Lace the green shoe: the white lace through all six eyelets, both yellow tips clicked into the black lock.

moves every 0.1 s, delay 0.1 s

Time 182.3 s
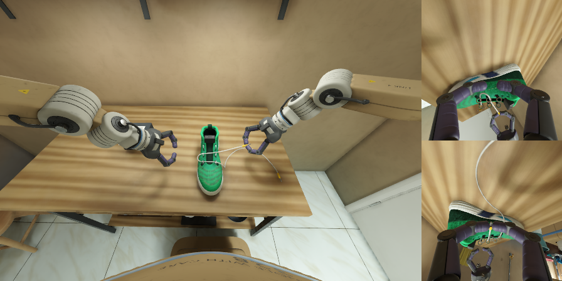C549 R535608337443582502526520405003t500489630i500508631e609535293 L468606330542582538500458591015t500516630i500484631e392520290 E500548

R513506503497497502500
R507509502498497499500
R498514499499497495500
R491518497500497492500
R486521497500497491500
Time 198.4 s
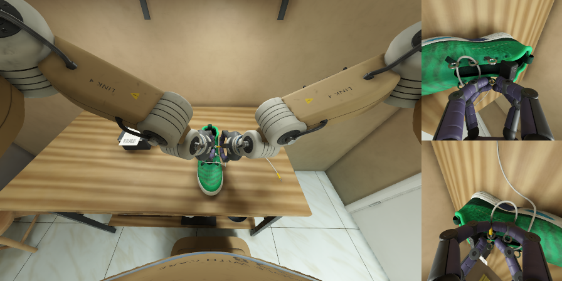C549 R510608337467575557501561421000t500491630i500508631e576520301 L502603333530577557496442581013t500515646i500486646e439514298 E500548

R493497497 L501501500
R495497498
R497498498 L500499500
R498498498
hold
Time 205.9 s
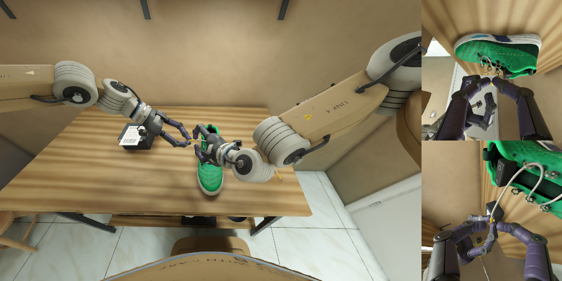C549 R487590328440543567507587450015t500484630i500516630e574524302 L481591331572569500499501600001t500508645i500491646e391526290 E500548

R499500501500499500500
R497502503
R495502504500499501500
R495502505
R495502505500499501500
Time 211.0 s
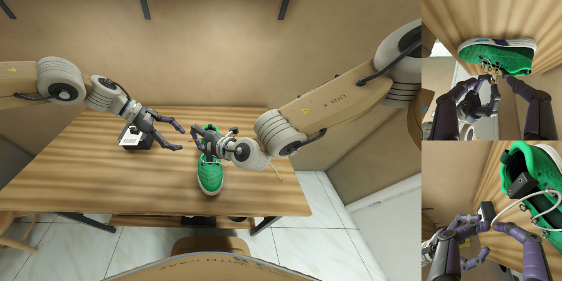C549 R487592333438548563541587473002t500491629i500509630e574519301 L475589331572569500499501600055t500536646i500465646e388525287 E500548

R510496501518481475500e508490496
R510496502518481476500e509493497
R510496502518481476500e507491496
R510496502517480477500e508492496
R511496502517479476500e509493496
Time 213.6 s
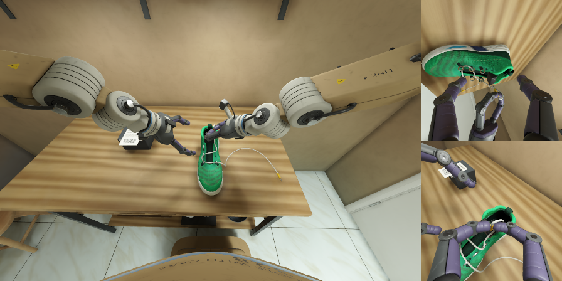C549 R502592343444563553567497574002t500491629i500509630e587514297 L482590333549576542478464591108t500563649i500438649e398515291 E500548

hold
hold
R500499499500500501500 Lt500495500i500506500
R500501499 Lt500487500i500512500
R500502499500501501500 Li500511500
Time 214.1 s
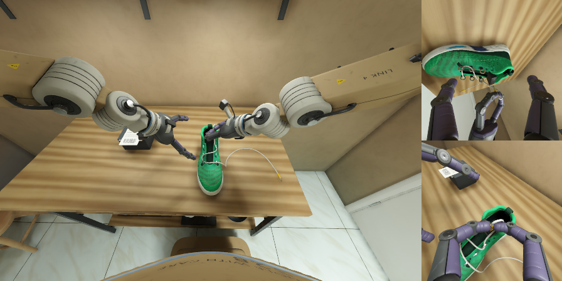C549 R501592343443563553567498574002t500491629i500509630e587514297 L482590333549576542478464591126t500574646i500427647e398515291 E500548

R500503499 Lt500490499i500510499
R500503499500500501500 Lt500493500i500511500
R500502499 Lt500494500i500511500
Lt500495500i500512500
Lt500494500i500511499
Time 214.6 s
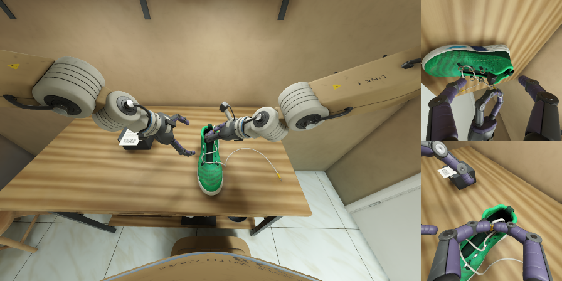C549 R501593343443562553568499574002t500491629i500509630e587516298 L482590333549576542478464591095t500558646i500446647e398515291 E500548

Lt500493500i500511494
Lt500492500i500512489
Lt500492499i500513485
Lt500492496i500511489
Lt500492493i500510494
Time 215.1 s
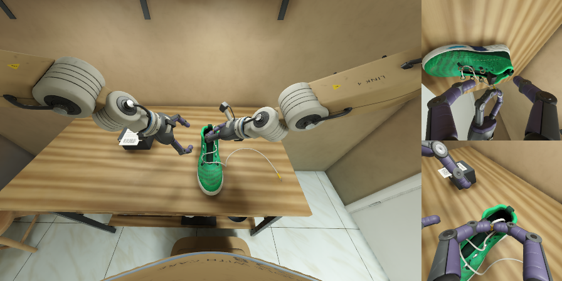C549 R501594343443562553568499574002t500491629i500509630e587516298 L482590333549576542478464591065t500547646i500465637e398515291 E500548

Lt500492490i500510498
Lt500488487i500513499
Lt500490491i500512500
Lt500492495i500505500
Lt500495499i500504500
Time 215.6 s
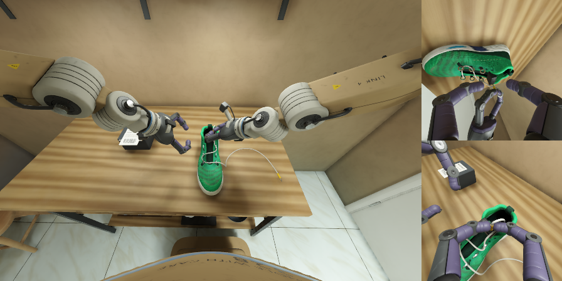C549 R501594343443562553568499574002t500491629i500509630e587516298 L482590333549576542478464591033t500531632i500481631e398515291 E500548

Lt500495500
Lt500495500
Lt500493500
Lt500494499
Lt500495499
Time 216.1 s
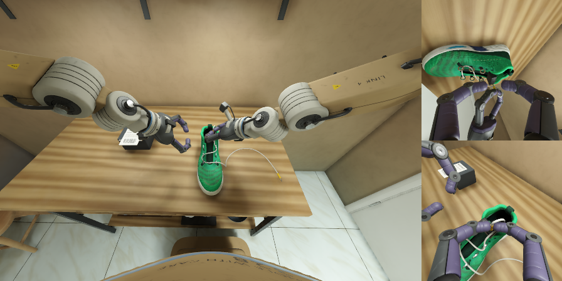C549 R501594343443562553568499574002t500491629i500509630e587516298 L482590333549576542478464591021t500523631i500485631e398515291 E500548

Lt500496500
R501500499t500508495i500487492 Lt500501500
Rt500510493i500483489 Lt500499499i500504498
R500502499t500511493 Lt500500499i500501500
R500504499 Lt500497499i500503499
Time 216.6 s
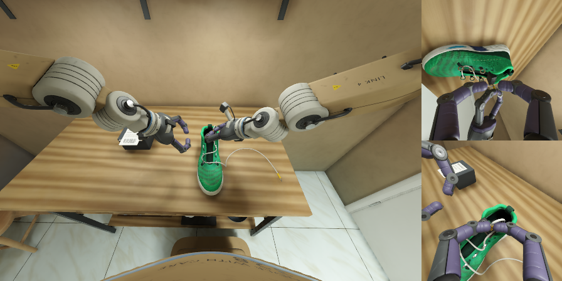C549 R501594343443562553568499574001t500491629i500508630e588517298 L482590333549576542478464591016t500518630i500486630e398515291 E500548

R501505499 Lt500496499i500505498
R501506499t500510494 Lt500499500i500501500
R501506499 Lt500499501i500497501
R501507498
R501507498
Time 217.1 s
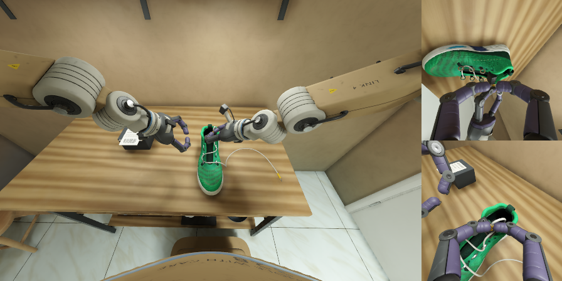C549 R501596343443562554568499574000t500491629i500508629e588518299 L482590334549576542478464591010t500515629i500489629e398515291 E500548

R501508498
hold
R501503498
R501501498
R501499498
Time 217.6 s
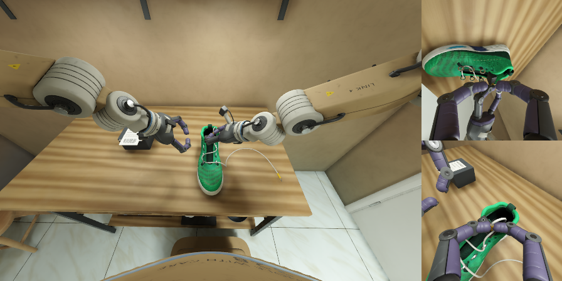C549 R501597343443562554568499574000t500491628i500508629e587519299 L482590334549576542478464591013t500515630i500486630e398515291 E500548

R501497498
R501496498
hold
hold
hold
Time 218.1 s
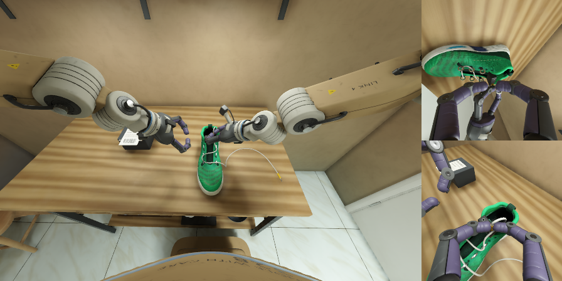C549 R501596343443563553568499574001t500491629i500508630e587519299 L482590333549576542478464591013t500515630i500486630e398515291 E500548

hold
Rt500508495i500486491
Rt500500498i500497496
Rt500490502i500508500
Rt500489501i500511501
Rt500489501i500513501
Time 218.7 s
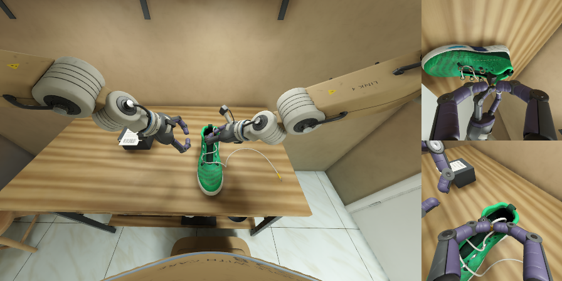C549 R501596343443562553568499574004t500489629i500510629e587519299 L482590333549576542478464591013t500515630i500486630e398515291 E500548

Rt500495500i500508501
Ri500503501
hold
R501498498t500501500i500499500
R502497497
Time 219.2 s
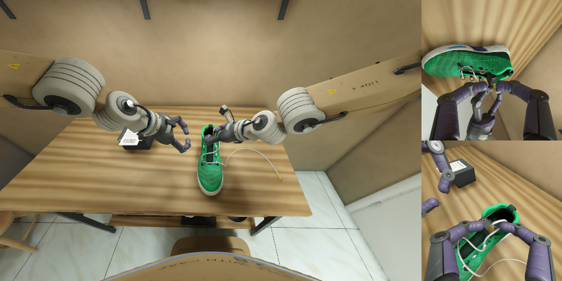C549 R501596343443562553568499574025t500479630i500520631e587519299 L482590333549576542478464591013t500515630i500486630e398515291 E500548

R504495496
R506492493
R510489490
R514486488
R519488486498501499500 L498501498501501501500
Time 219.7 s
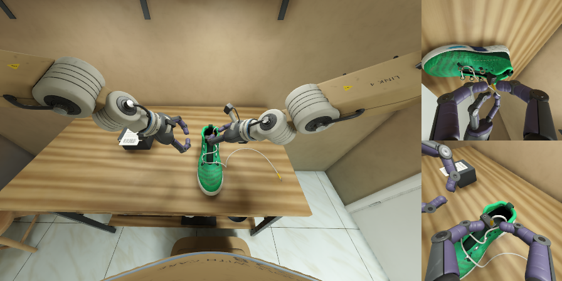C549 R505592340443562553568499574024t500480630i500520631e591516297 L482590333549576542478464591013t500515630i500486630e398515291 E500548

R525493485494503498500 L495505497501502502500
R532503485490505497500e524498489 L492509497501503503500
R540511486487506495500e526503489 L488513497501504504500
R544517488485507494500e526506489 L486516496501505505500
R545520488484509494500e523508490 L485517496502506506500
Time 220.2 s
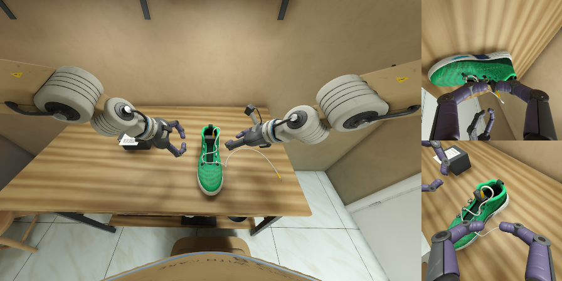C549 R522594332450573547573506568024t500480630i500520630e603513291 L477596332547578541485461591013t500515630i500486630e396517291 E500548

R546522487483510493500e519508491 L484517496502506506500
R546522488483511492500e516510493 L485516496502505506500
R544523489483512491500 L487514496501504505500
R542525489483513490500 L491510497501504503500
R538527490483514489500e495511508 L494505498501502502500
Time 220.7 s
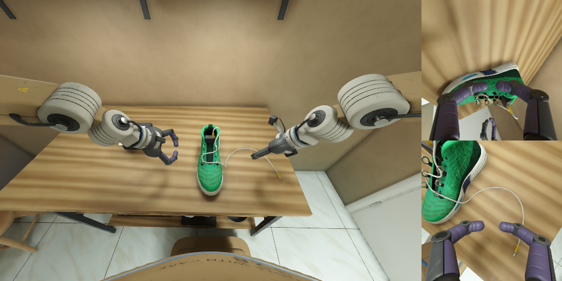C549 R547607326469590529587514548024t500480630i500520630e613517286 L469605331543582539498458591013t500515630i500486630e392521290 E500548

R535529491482515487500e488514514
R533529491482515487500e482511516
R528525492485514488500 L500499499
R523520494489511489500
R515513496493507492500
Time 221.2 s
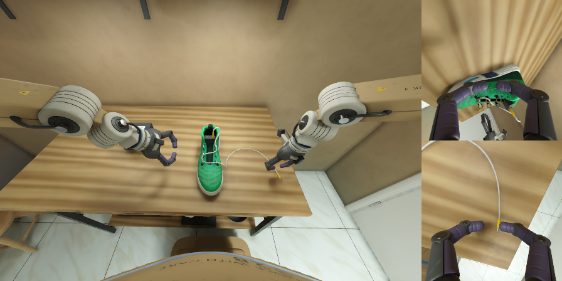C549 R566622321494600505598505520024t500480630i500520630e609522291 L468606331542582539500457590013t500515630i500486630e391522290 E500548

R507506497497504496500
R502501498
hold
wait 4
R499499499 L499499499
hold
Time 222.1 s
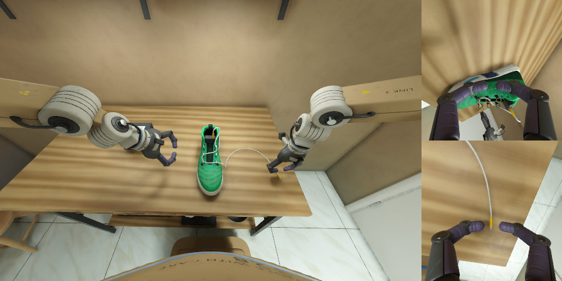C549 R569625320500600500599500515024t500480630i500520630e605524293 L468606331542582539500457590013t500515630i500486630e391522290 E500548

hold
R500499500t500501500i500499500
R500501499t500504500i500495500
R500503498
R501506498500499500500t500501499i500498499
R501508498t500504497i500493496
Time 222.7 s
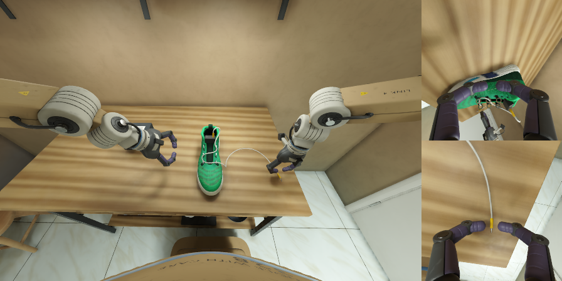C549 R569626320500600500599500515018t500483630i500517631e605525293 L468606331542582539500457590013t500515630i500486630e391522289 E500548

R500509498t500500499i500497499e498512503
R500508499t500504498i500491496e501514502
R500505499500500500500t500498502i500502502
R500503499t500500502
Ri500505503
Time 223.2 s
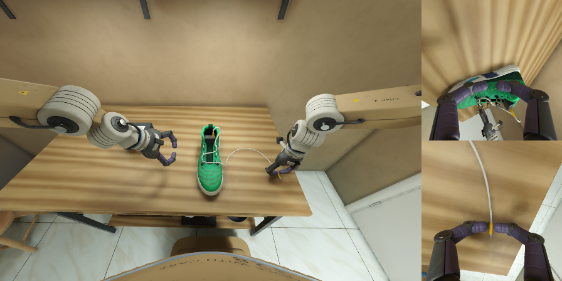C549 R569631320500600500599500516008t500485628i500510627e606530294 L468606331542582539500457590013t500515630i500486630e391522289 E500548

hold
hold
Rt500506500i500496501
hold
Rt500506500i500495500
Rt500504500i500494500
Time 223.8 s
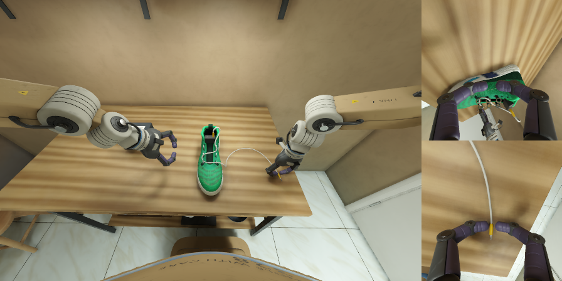C549 R569631320500600500599500516007t500489630i500512631e605530294 L468606331542582539500457590013t500515630i500486630e391522289 E500548

Rt500503500i500494500
Rt500499499i500499499
Rt500500498i500497497
Rt500502497i500495496
hold
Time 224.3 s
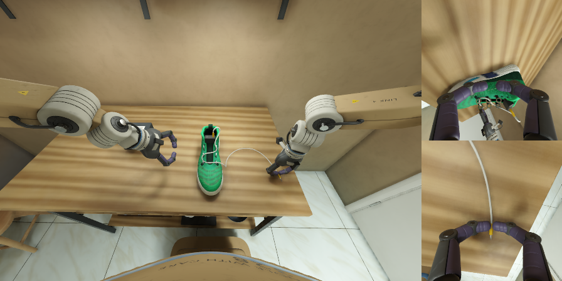C549 R569631320500600500599500516001t500490630i500508631e605530294 L468606331542582539500457590013t500515630i500486630e391522289 E500548

Rt500503499i500495498
hold
Rt500502500i500497499
Ri500498499
hold
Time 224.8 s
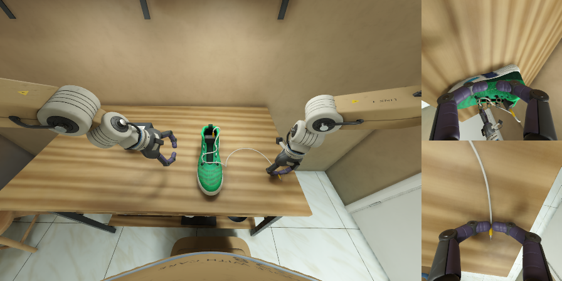C549 R569631320500600500599500516001t500491630i500508630e605530294 L468606331542582539500457590013t500515630i500486630e391522289 E500548

R500498499
R500496499
R500493498500501500500
R498489498501504500500
R495484498503510501500
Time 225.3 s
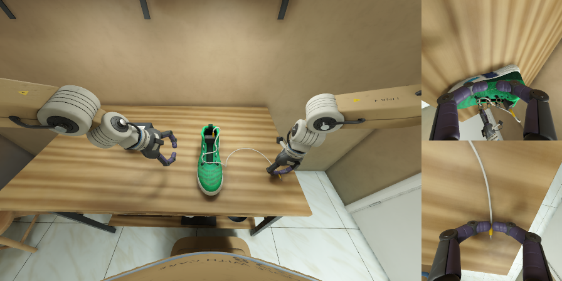C549 R569630320500600500599500515001t500491630i500508631e606529294 L468606331542582539500457590013t500515630i500486630e391522289 E500548

R492479498504516503500
R487477497505523505500
R480478496506529507500t500502498i500496498
R471480495506534509500
R463483494506537511500t500503498i500495498
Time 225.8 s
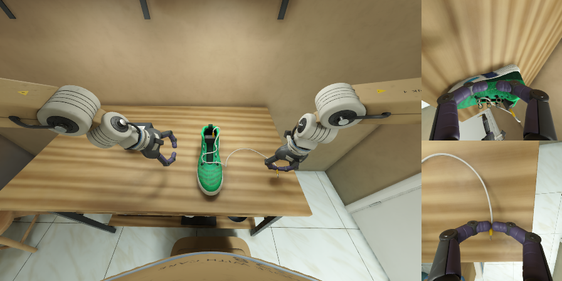C549 R562620319494599510598508480001t500491630i500508631e609525291 L468606331542582539500457590013t500515630i500486630e391522289 E500548

R456485493506539513500
R452487492505539515500i500495497e474497513
R451488492504539516500t500504498i500494497
R451488492503539518500
R452489492503538519500 L501499498
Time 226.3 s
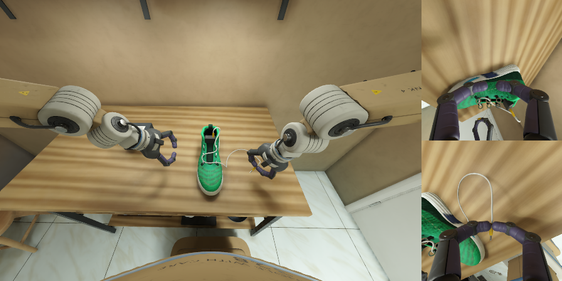C549 R539612317484595528556532424000t500491630i500508631e599524296 L468606331542582539500457590013t500515630i500486630e391522290 E500548

R454490493502535519500 L503498497500501500500
R459491494501529518500 L509497493499501501500
R467493495501520513500 L516496489498502502500
R474495496501513508500 L525495485498503502500
R480497498500506504500 L532494481498503502500e531487512
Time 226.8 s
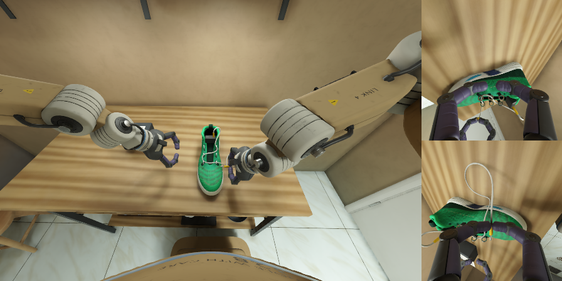C549 R515608314476587543494543410000t500491630i500508631e576523302 L472605328542583537502459591013t500515630i500486630e395521291 E500548

R485498499500502502500t500503498i500495497 L535494478497504503500
R486499499t500502499i500497498 L537494478497504503500
R487499499e487499499 L534494480497504502500
R488499498 L529495481497503502500
R491498498 L522495485498502502500
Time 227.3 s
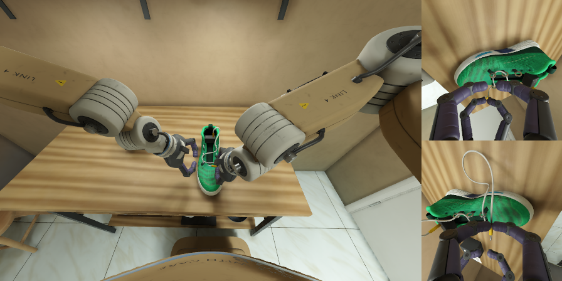C549 R505607314475586544487542410000t500491630i500508631e565523302 L490603317541586529510464593013t500515630i500486630e414514297 E500548

R495498499 L515496490499502501500
R497499499 L509498494
hold
L501498499
R500498499
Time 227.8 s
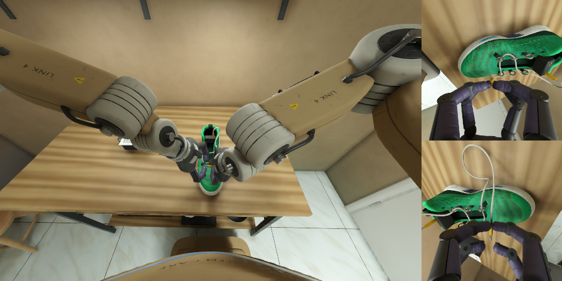C549 R502607314475586544488543410000t500491630i500508631e563523301 L497602313540588527513466593013t500515630i500486630e422513298 E500548

hold
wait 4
R501499498
hold
hold
hold
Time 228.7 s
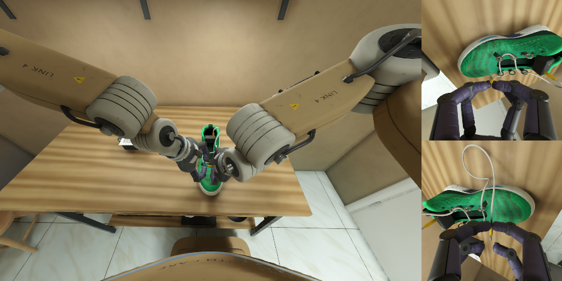C549 R502607314475586544488543410000t500491630i500508631e563523301 L497602313540588527513466593013t500515630i500486630e422513298 E500548

L501500499
L502502499
L503505500
L503506500500499500500
L504507500500499499500
L504507500500499499500
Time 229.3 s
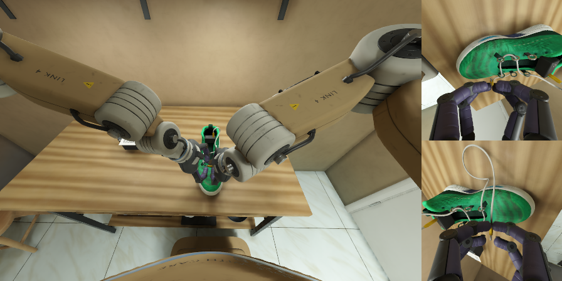C549 R502607314475586544488543410000t500491630i500508631e563523301 L498605313540588527512466593013t500515630i500486630e424515299 E500548

L503505500
L502503500500499500500
hold
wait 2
Lt500495500i500505500
hold
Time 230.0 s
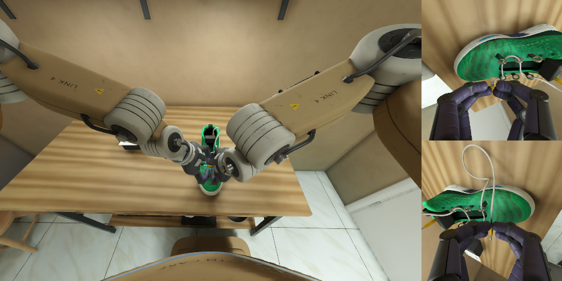C549 R502607314475586544488543410000t500491630i500508631e563523301 L499607314540587527511466593012t500515630i500486630e425517300 E500548

Lt500495500
Lt500501500i500505500
Lt500501500i500501500
Lt500499499i500503498
Lt500496498i500504497
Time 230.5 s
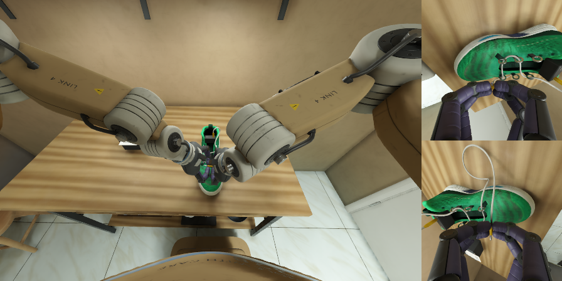C549 R502607314475586544488543410001t500491630i500508631e563523301 L499607314540587527511466593005t500512630i500491631e425517300 E500548

hold
Lt500496498i500505498
hold
hold
Rt500501499i500498499 Lt500496498i500507497
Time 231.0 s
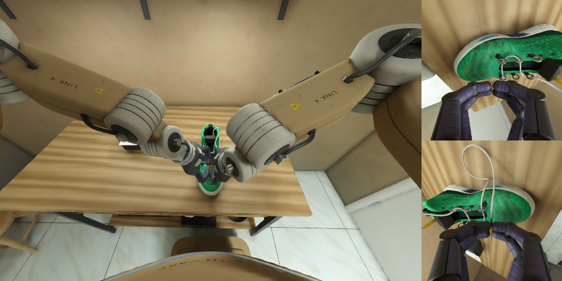C549 R502607314475586544488543410001t500491630i500508631e563523301 L499607314540587527511466593002t500510630i500491630e425517300 E500548

Rt500499500i500499500 Lt500495497i500507496
Rt500498500i500502500
Rt500496500i500505500 Li500507496
Rt500494500i500508500
Ri500506500
hold
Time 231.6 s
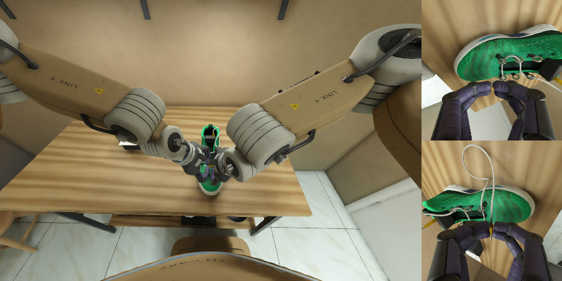C549 R502607314475586544488543410008t500487630i500512631e563523301 L499607314540587527511466593002t500510629i500492630e425517300 E500548

hold
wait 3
R501498498
R502496498
R503495497e501492498
R506494497 L497499500500500499500
